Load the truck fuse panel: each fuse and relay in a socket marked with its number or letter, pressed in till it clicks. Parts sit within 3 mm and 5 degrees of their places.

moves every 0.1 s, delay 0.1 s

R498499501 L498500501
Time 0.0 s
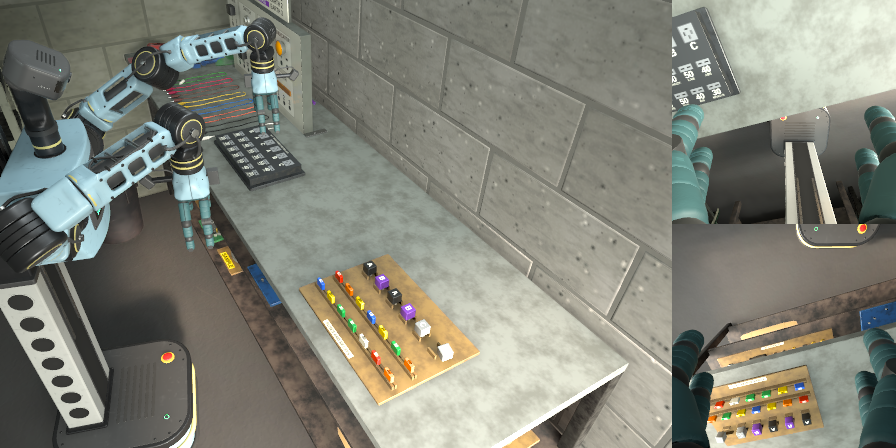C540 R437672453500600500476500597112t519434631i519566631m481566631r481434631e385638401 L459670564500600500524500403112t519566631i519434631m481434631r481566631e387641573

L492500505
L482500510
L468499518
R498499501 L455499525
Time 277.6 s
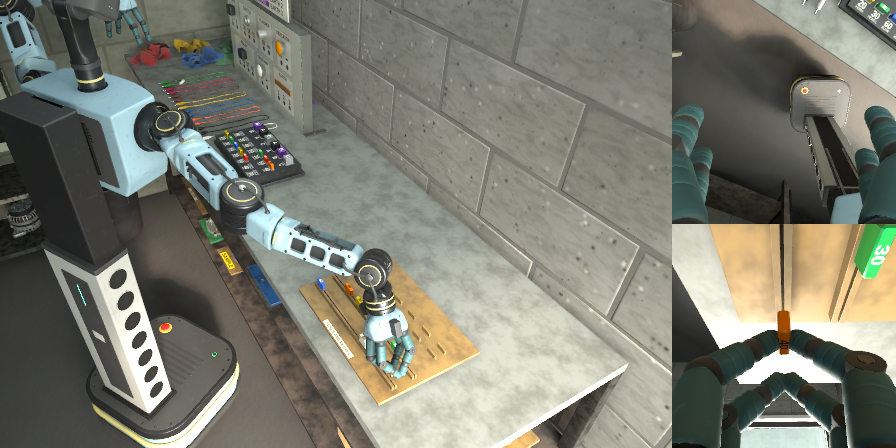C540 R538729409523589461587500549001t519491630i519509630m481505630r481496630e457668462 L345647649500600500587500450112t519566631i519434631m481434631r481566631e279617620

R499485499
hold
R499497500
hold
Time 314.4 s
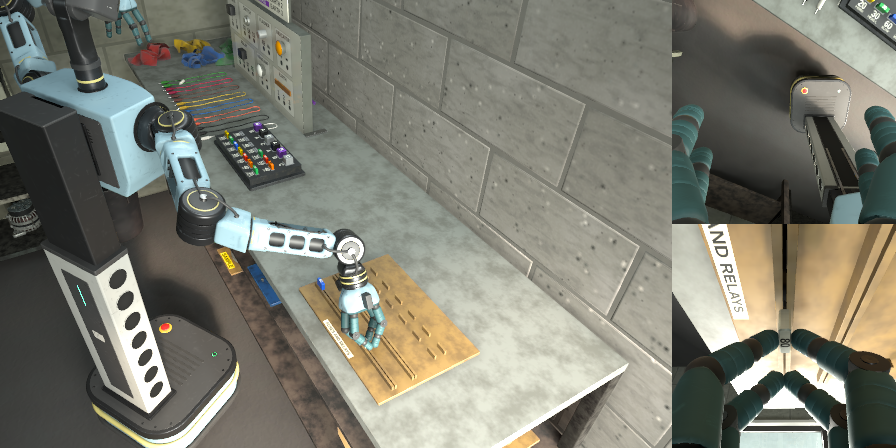C540 R525736431523589461587500550004t518491631i519511631m481506631r481494631e439667451 L345647649500600500587500450112t519566631i519434631m481434631r481566631e279617619

R499470500t501531478i500456463m500460462r500540463
R499463500m500460463r500539464e494490497
R499461500t500530479e494490497
R499466500e495493498
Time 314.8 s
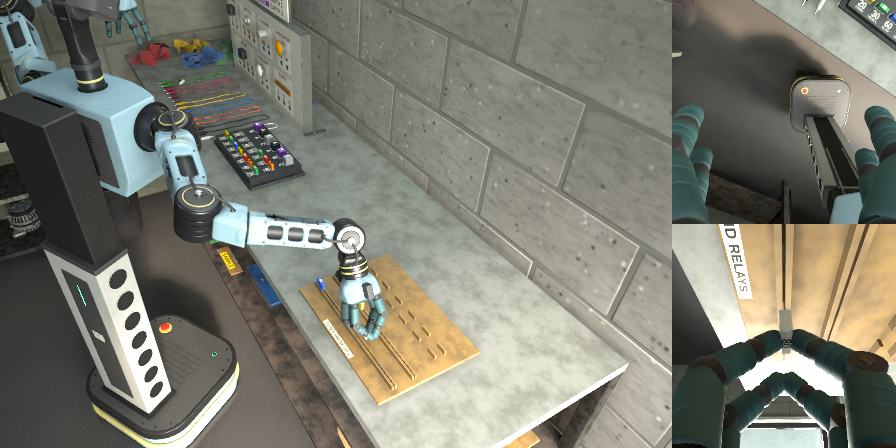C540 R525726431523589461586500550001t519493630i519510631m481504630r481495630e437664450 L345647649500600500587500450112t519566631i519434631m481434631r481566631e279618619

R499474500t500529480
R499484500
hold
hold
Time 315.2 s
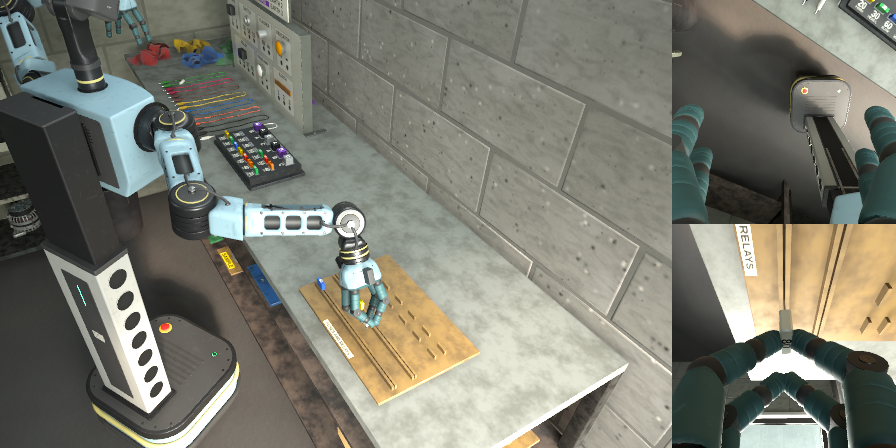C540 R525718431523589461586500550001t519493630i519510631m481504630r481495630e437662450 L345647649500600500587500450112t519566631i519434631m481434631r481566631e279617619

hold
hold
B502503500
B507512500
B515525500
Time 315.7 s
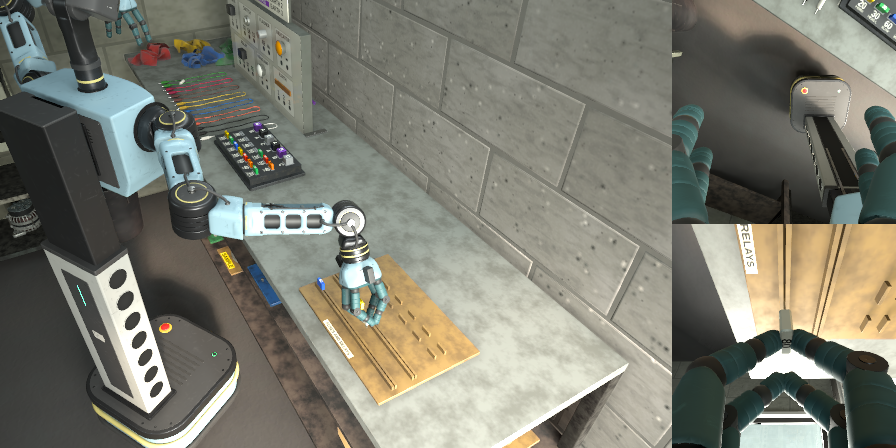C540 R525718432522589461587500550001t519493630i519510631m481504630r481495630e435662452 L345646649500600500587500450112t519566631i519434631m481434631r481566631e278617621

B523537500
B528545501
B531550501
B531550500
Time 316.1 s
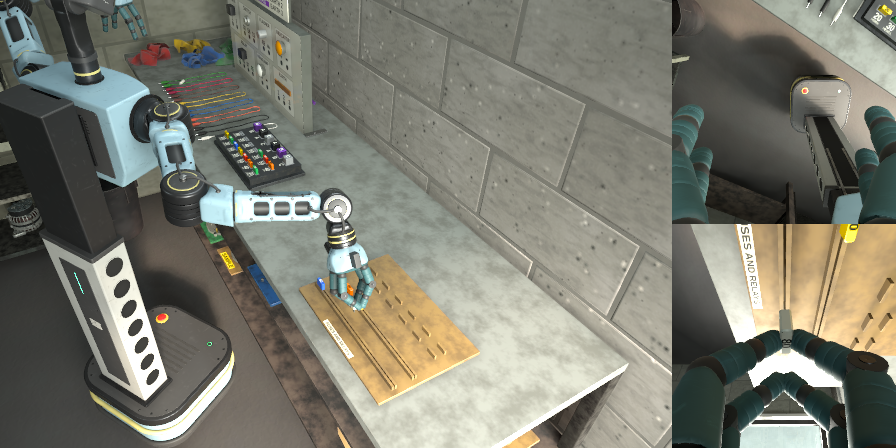C540 R515717449523589461586500550001t519493630i519510631m481504630r481495630e425662470 L334647667500600500587500450112t519566631i519434631m481434631r481566631e268618640

B529547500
Ri500456462 B524539500
B518529501
B510516500
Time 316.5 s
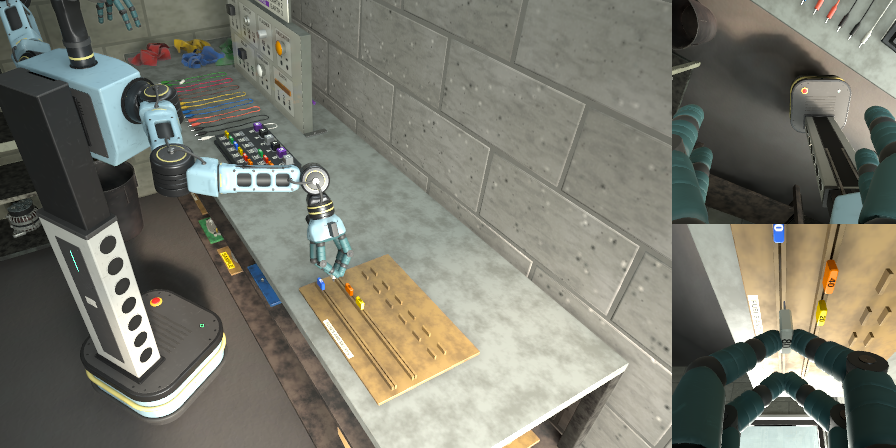C540 R505717469523589460586500550001t519493630i519510631m481504630r481495630e416662488 L324647687500600500587500450112t519566631i519434631m481434631r481566631e258617658

hold
hold
hold
hold
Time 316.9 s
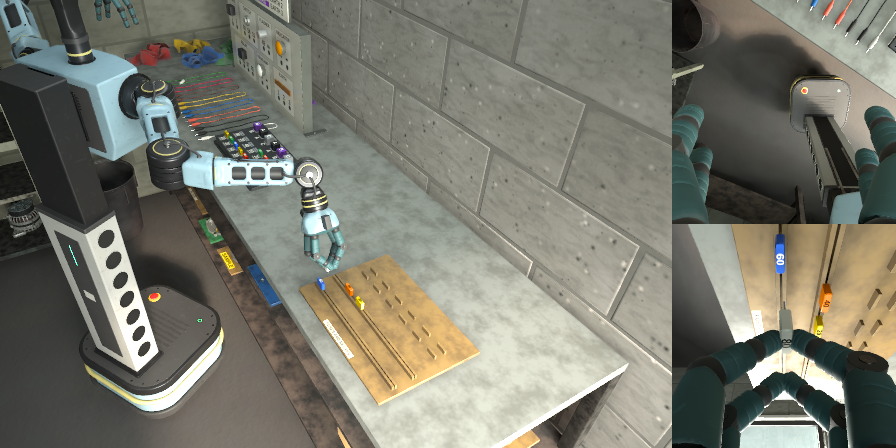C540 R504718471523589461586500550001t519493630i519510631m481504630r481495630e415662490 L323646688500600500587500450112t519566631i519434631m481434631r481566631e258617659

hold
hold
hold
hold
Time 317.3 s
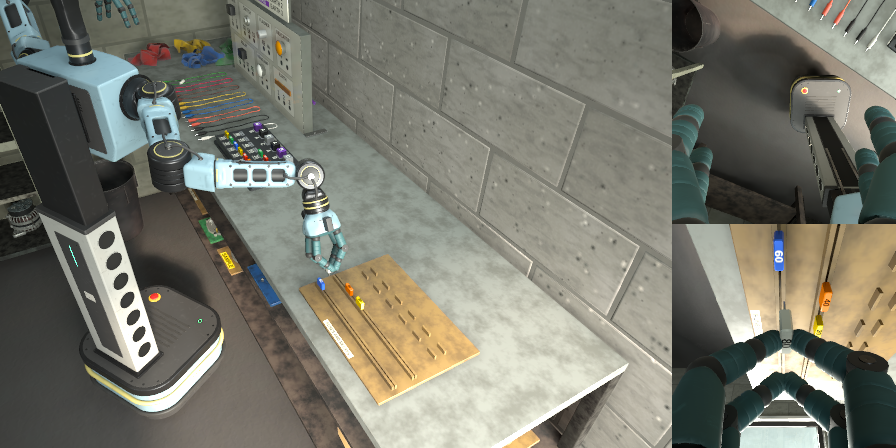C540 R504717471523589460586500550001t519493630i519510631m481504630r481495630e415662490 L323647689500600500587500450112t519566631i519434631m481434631r481566631e258617659

hold
hold
hold
hold
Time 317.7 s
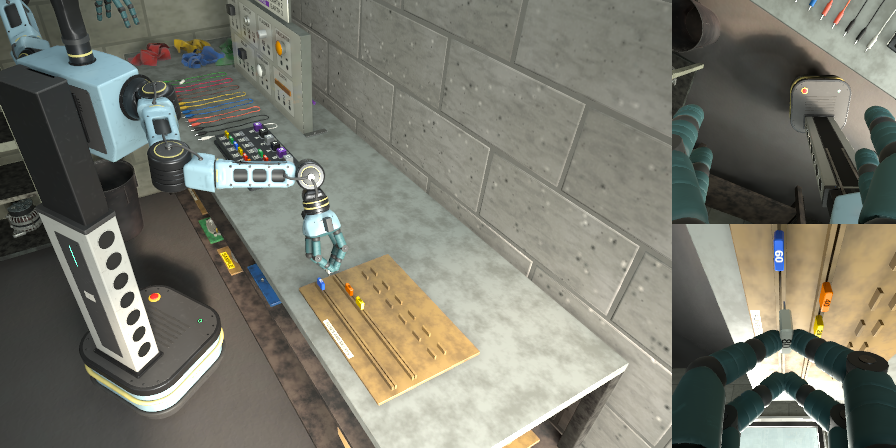C540 R504718471523589461586500550001t519493630i519510631m481504630r481495630e415662490 L323647689500600500587500450112t519566631i519434631m481434631r481566631e258617659

R497495508
R495491517
R491490531t500529481i501456461
R488492544
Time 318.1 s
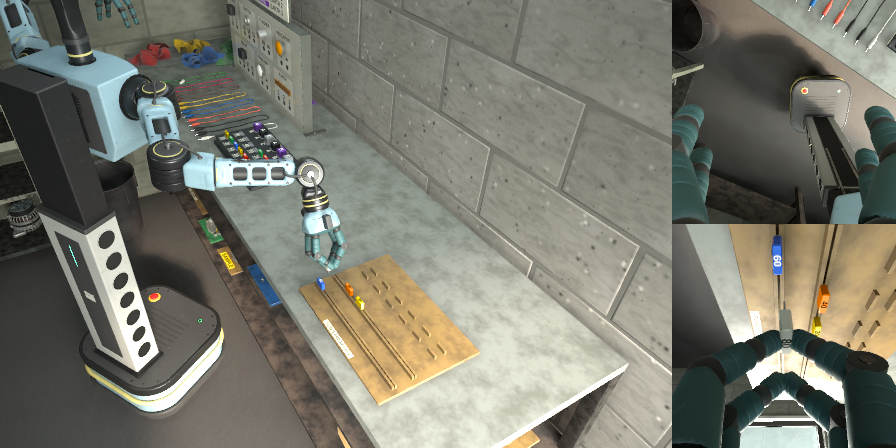C540 R503716474523589461586500550001t519493630i519510631m481504630r481495630e414661489 L323647689500600500587500450112t519566631i519434631m481434631r481566631e258617659

R484495555
R482497563
R480499567e503502501
R480500569501500500500e508505503
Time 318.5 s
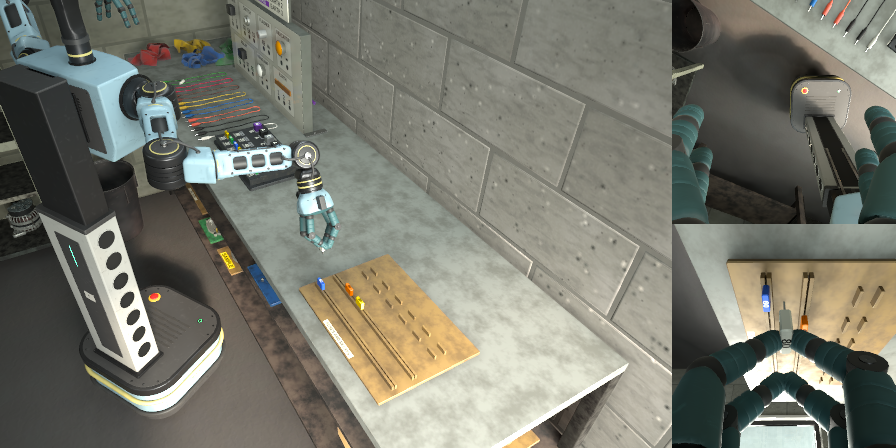C540 R498714493523589460586500550001t518493630i519510631m481504630r481495630e414660489 L323647689500600500587500450112t519566631i519434631m481434631r481566631e258617659

R479501570
R478500569
R477501569501500500500
R476500569
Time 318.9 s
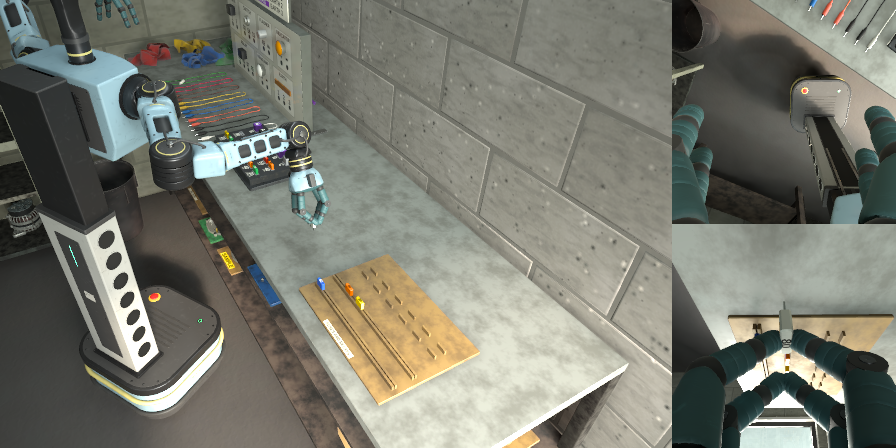C540 R491714516524589461586499550001t518493630i519510631m481504630r481495630e419661491 L323647689500600500587500450112t519566631i519434631m481434631r481566631e258617659

R476500569e532505516
R476500569501500500500e536502519
R475500568e540495524
R474501568
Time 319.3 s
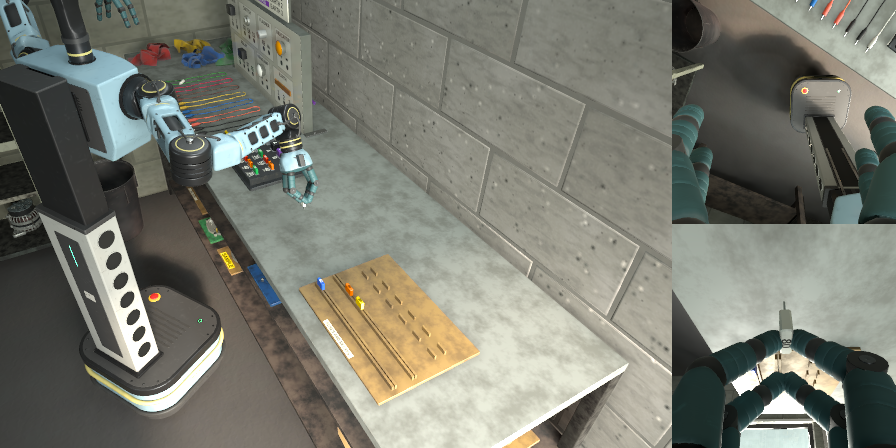C540 R483715539524589461586499550001t518493630i519510631m481504630r481495630e430661497 L323647689500600500587500450112t519566631i519434631m481434631r481566631e258617659

R473501568
R472501568501500500500i501456460
R471500567
R471500567
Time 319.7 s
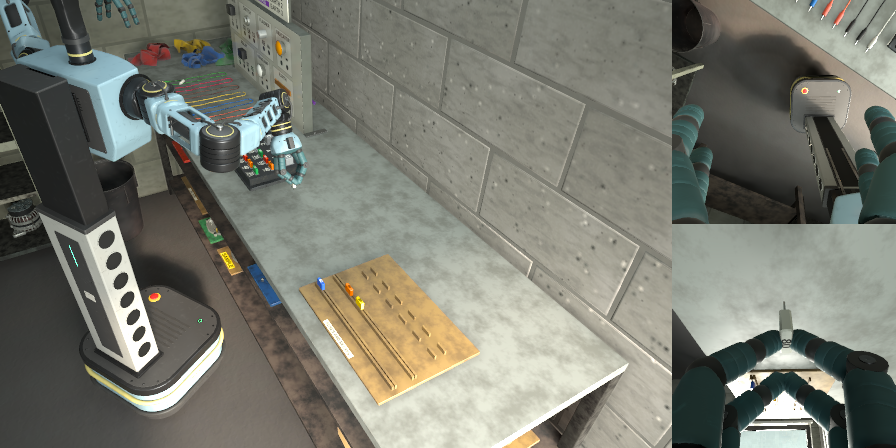C540 R475715562524589461586498550001t518493630i519510631m481504630r481495630e445659511 L323647689500600500587500450112t519566631i519434631m481434631r481566631e258617659

R470500567
R470500567
R469500566501500500500
R468500566e522494572 Le501500500
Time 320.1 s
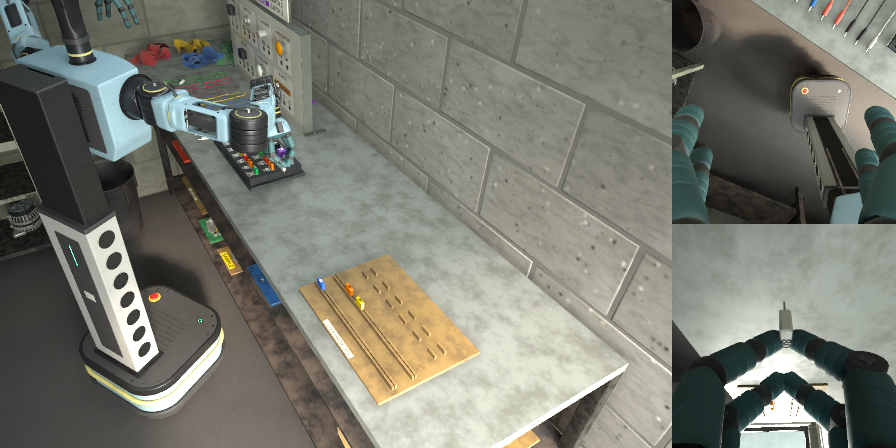C540 R465715584525589461586498550001t518493630i519510631m481504630r481495630e457658532 L323647689500600500587500450112t519566631i519434631m481434631r481566631e258617659

R467501565e515493574
R467500565501500499500
R467500565
R466500565e494494575
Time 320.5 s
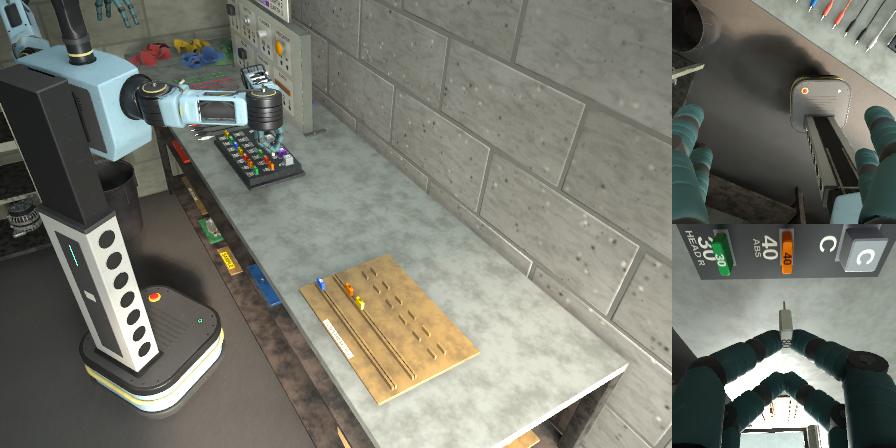C540 R454716606525589461586498550001t518493630i519510631m481504630r481495630e461656557 L323647689500600500587500450112t519566631i519434631m481434631r481566631e257617659

R465501565e487487574
R464500564t500528482i501456460e480486573
R464500564i501456460e473485571
R464500563i501456460e467489568
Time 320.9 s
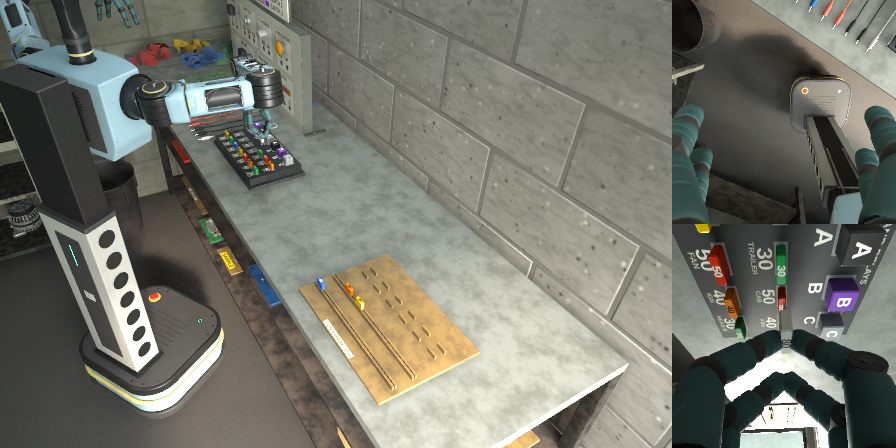C540 R443716627525588461586497550001t518493630i519510631m481504630r481495630e455652581 L323647689500600500587500450112t519566631i519434631m481434631r481566631e257617659

R464500563i501456460
R464500561502499499500i501456460
R465503557i501456460
R468506550i501456460
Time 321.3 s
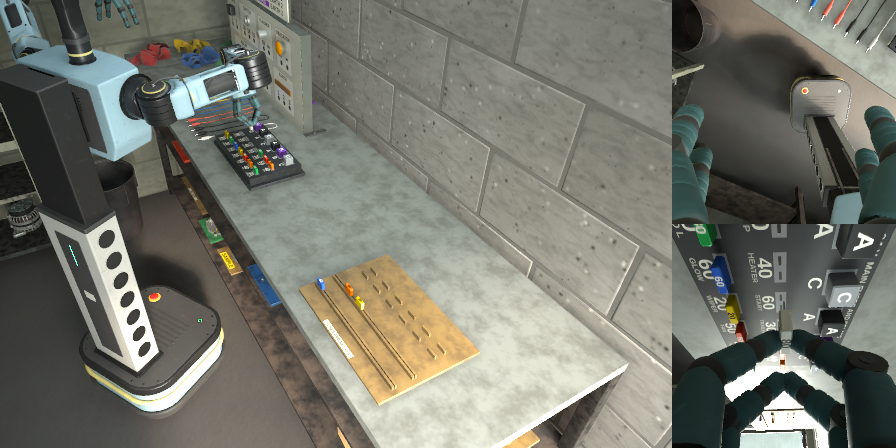C540 R431716648526588461586497550001t518493630i519510631m481504630r481495630e442652601 L323647689500600500587500450112t519566631i519434631m481434631r481566631e257617659

R474510540i501456460
R480513530502500500500i501456460
R488515519i501456460
R494514510i501456459
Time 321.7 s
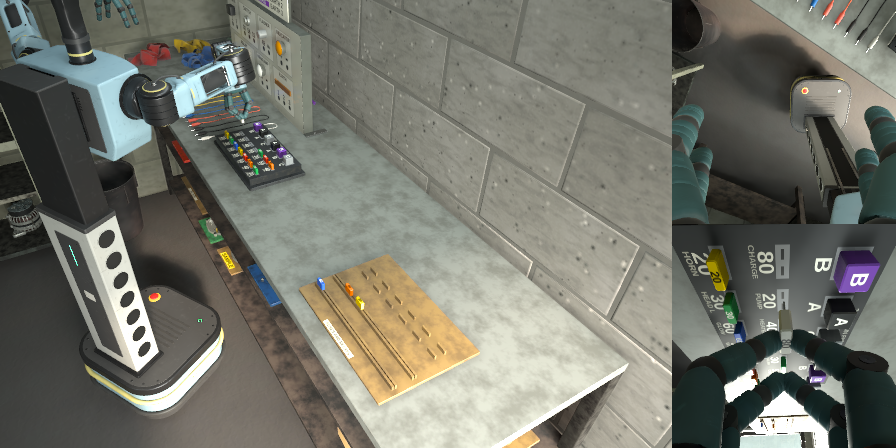C540 R422720661526589462586496551001t518493630i519510631m481504630r481495630e431656611 L323647689500600500587500450112t519566631i519434631m481434631r481566631e257617659

R498509504i501456459
Ri501456459
Ri501456460
R500500499i501456460
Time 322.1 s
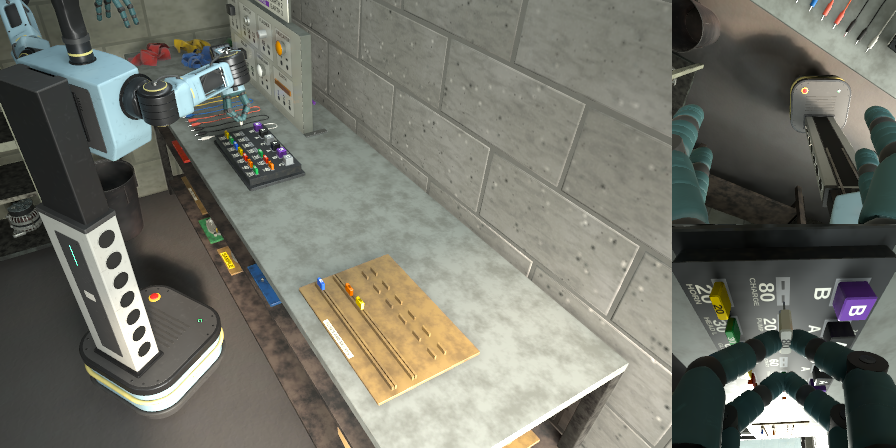C540 R421723663526589463586496551001t518493630i519510631m481504630r481495630e429657612 L323647689500600500587500450112t519566631i519434631m481434631r481566631e257617659

Ri501456459
Ri501456459
Ri501456459
Ri502456459
R501499497i502456459
Ri502456459
Ri502456459
R501500498i502456459
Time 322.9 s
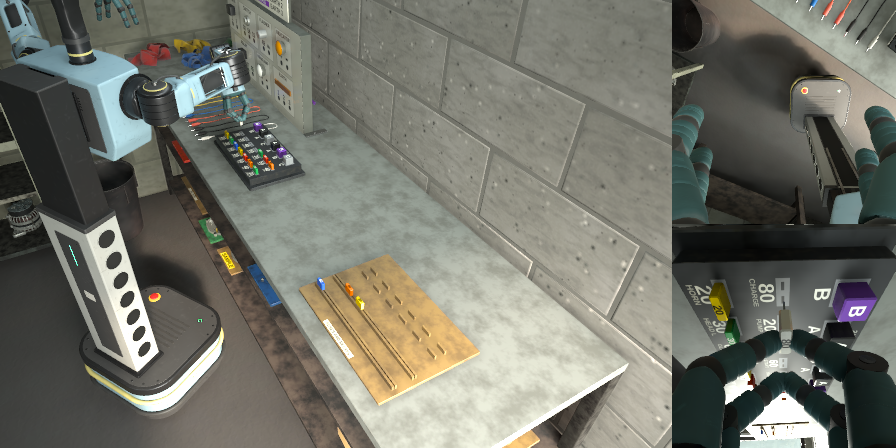C540 R421723663526589463586496551001t518493630i519510631m481504630r481495630e429657612 L323647689500600500587500450112t519566631i519434631m481434631r481566631e257617659

Ri502456459
Ri502456459
Ri502456459
R500503498i502456459
R500509498i502456459
R500514498i502456459
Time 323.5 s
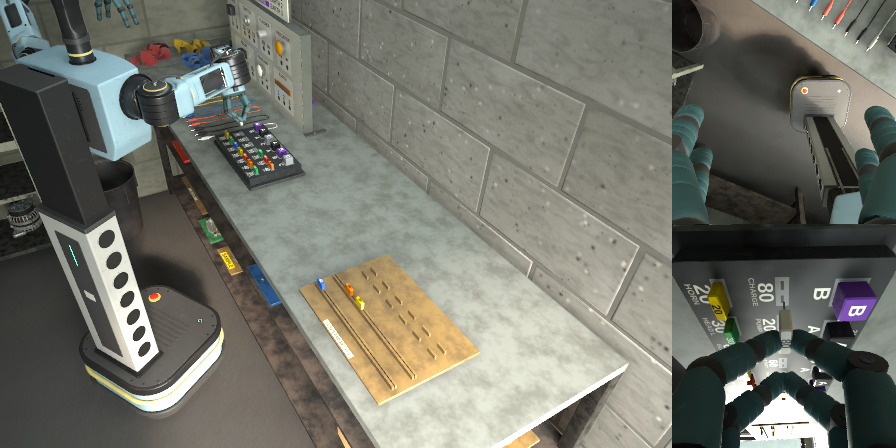C540 R422723663526589463586496551001t518493630i519510631m481504630r481495630e429658612 L323647689500600500587500450112t519566631i519434631m481434631r481566631e257617659

R500515498i502456459e497506501
R500514498i502456459e497505501
R501511498i502456459e497502501
R501508498i502456459e498504501
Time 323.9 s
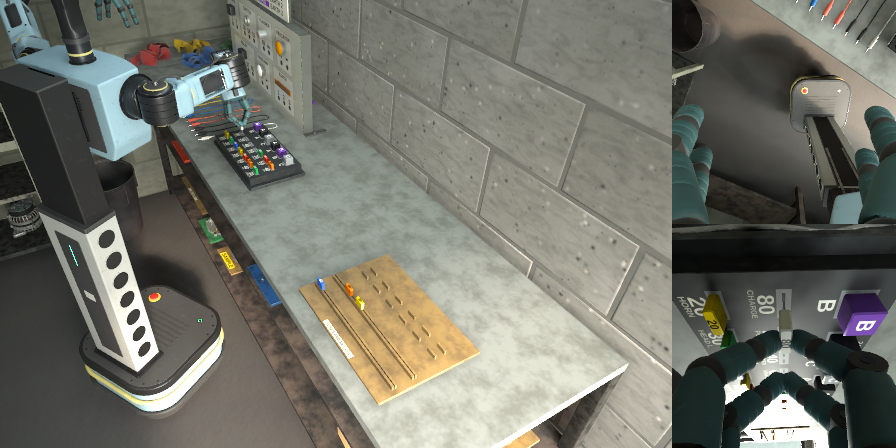C540 R421728663526589463586496551001t518493630i519510631m481504630r481495630e429660612 L323647689500600500587500450112t519566631i519434631m481434631r481566631e257617659

R501507498i502456459e498504501
R500507498i502456459
R500508498i502456459
R500508498i502456459
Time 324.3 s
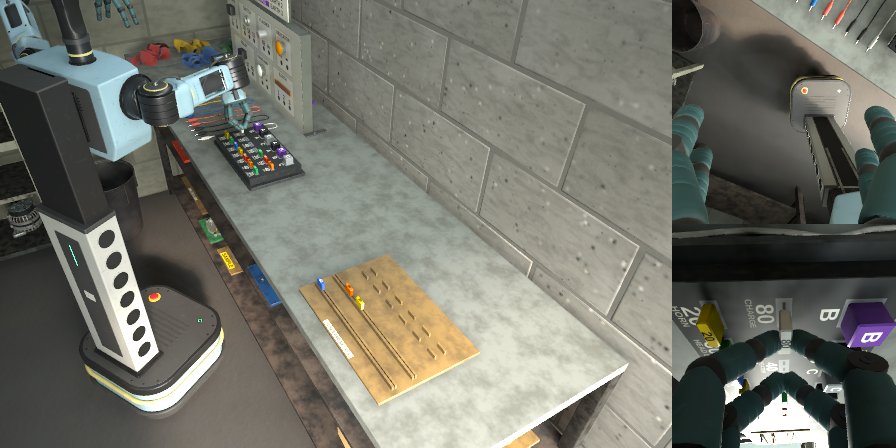C540 R422731663526589463586496551001t518493630i519510630m481504630r481495630e428661613 L323647689500600500587500450112t519566631i519434631m481434631r481566631e257617659

Ri502456459
Ri502456459
R501503498500500500500i502456459
Ri502456459
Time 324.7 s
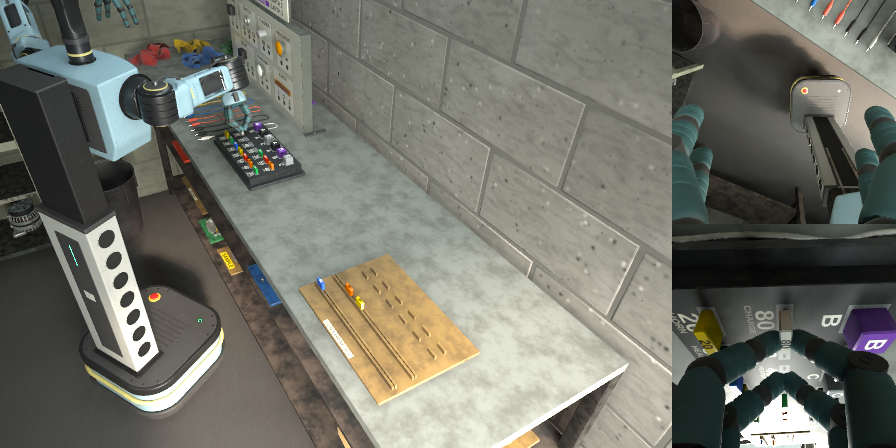C540 R422732663526589463586495551001t518493630i519510630m481504630r481495630e428661613 L323647689500600500587500450112t519566631i519434631m481434631r481566631e257617659

R500502498i502456459
R500502498i502456459
R500505498t500528483i502456459
R500508498i502456459
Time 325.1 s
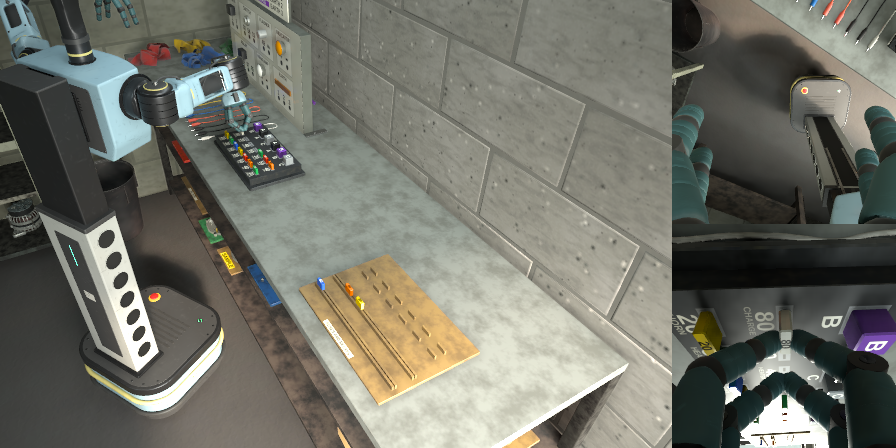C540 R422732663527589463586495551001t518493630i519510630m481504630r481495630e428662613 L323647689500600500587500450112t519566631i519434631m481434631r481566631e257617659

R500510498i502456459
R501512497i502456459
R501513497t501530479i500457464
R501512497499500500500
